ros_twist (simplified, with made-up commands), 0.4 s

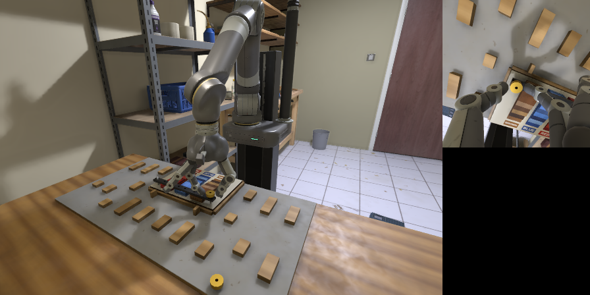R 584 135 77, 0 -1 -100, 36 -93 1, 31, tips 0 -28 176, 30 122 160, 0 26 178, -30 123 159. Base. Camera 1014 457 408, -79 -51 -35, -53 85 -3

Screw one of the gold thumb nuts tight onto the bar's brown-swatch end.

twist: {linear: {x: 0.001, y: 0.001, z: -0.001}, angular: {x: 0.01, y: 0.01, z: 2.03}}
gripper: {position: 0.031}
thumb: {thumb_x: 0.000, thumb_y: 0.000, thumb_z: 0.000}
index: {index_x: 0.000, index_y: 0.000, index_z: 0.000}
middle: {middle_x: 0.000, middle_y: 0.000, middle_z: 0.000}
ring: {ring_x: 0.000, ring_y: 0.002, ring_z: -0.002}
cmd_vel: {linear: {x: 0.000, y: 0.000}, angular: {z: 0.000}}
